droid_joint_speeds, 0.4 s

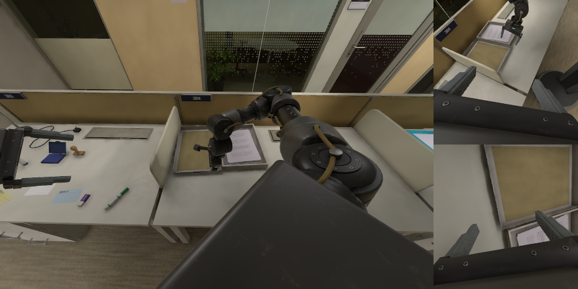R joints 73 55 -96 126 -75 -44 -77, 457 -345 165, 41 -9 -91, 73 -56 38, 110. L joints 99 35 -85 92 -53 37 -138, 554 69 460, -12 -78 -62, -86 40 -33, 110. Torso joints 814. Camera 108 -55 760, 50 -47 -73, -69 -72 0

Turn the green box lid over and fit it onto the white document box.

[-0.25, -0.06, 0.07, -0.30, 0.46, -0.08, -0.44, 0.14, 0.00, 0.00, 0.00, 0.00, 0.00, 0.00, 0.00, 0.00, 0.000]
